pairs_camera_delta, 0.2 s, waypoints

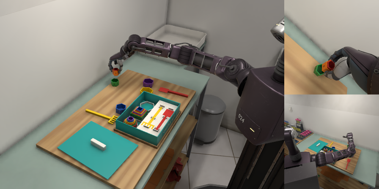R -139 -128 1305, -5 81 58, -90 -29 32, 28, tips 12 19 104, 20 59 105, 5 59 105, -8 35 47, -18 35 42. Base. Camera 773, 5 -81 -58

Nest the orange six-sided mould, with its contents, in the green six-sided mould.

position x=-5 y=+13 z=+13 rotation rx=-0.4 ry=+5.3 rz=+3.7 grip=-15 thumb thumb_x=+1 thumb_y=+11 thumb_z=-3 index index_x=+0 index_y=-5 index_z=-1 middle middle_x=-1 middle_y=-6 middle_z=-2 ring ring_x=+0 ring_y=+0 ring_z=+0 little little_x=+0 little_y=+0 little_z=+0 | base forward=+0 left=+0 turn_left=+0.0
